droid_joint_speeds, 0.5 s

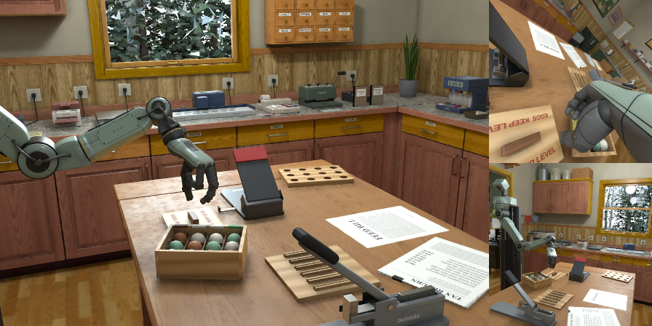R joints -74 34 78 -33 -91 40, 361 609 116, 7 -12 -99, 91 41 2, 34, tips 19 30 148, 31 82 150, 8 83 150, -13 49 80. Torso joints 708. Base. Camera 1467 -41 574, -77 57 -27, 60 80 -2

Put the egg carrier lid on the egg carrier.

[-0.05, -0.19, 0.20, 0.34, 0.33, -0.85, 0.71, 0.000, 0.000, 0.000, 0.000, 0.000, 0.000, 0.000, 0.000, 0.000, 0.000, 0.000, 0.000, 0.000, 0.000, 0.000, 0.000]
